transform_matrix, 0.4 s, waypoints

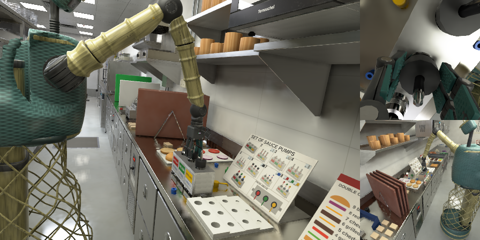R 656 -414 152, 1 1 -100, -100 -3 -1, 52. Base. Camera -78 -1327 544, 56 81 -19, 83 -55 11
matrix: 0.030 -1.000 0.010 0.656 -1.000 -0.030 0.005 -0.414 -0.005 -0.011 -1.000 0.152; gripper: 0.052
base: 0.000 0.000 0.000

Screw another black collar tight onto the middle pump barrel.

matrix: -0.753 -0.658 0.002 0.654 -0.658 0.753 0.005 -0.415 -0.005 0.003 -1.000 0.149; gripper: 0.040
